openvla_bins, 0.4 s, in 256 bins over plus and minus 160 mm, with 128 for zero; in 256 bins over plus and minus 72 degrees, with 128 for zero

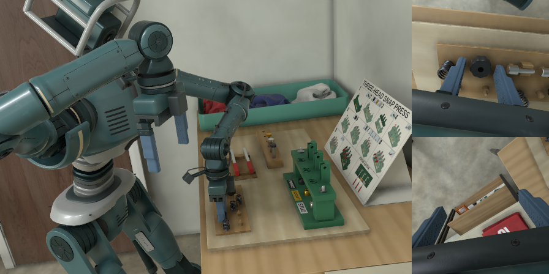R -69 26 800, 12 91 39, 38 -40 83, 110. L 48 223 1246, 12 92 39, 11 -40 91, 43. Base. Camera 735, -12 -91 -39

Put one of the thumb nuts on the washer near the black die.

128 128 128 128 128 128 255 128 132 130 128 127 128 8 128 128 128
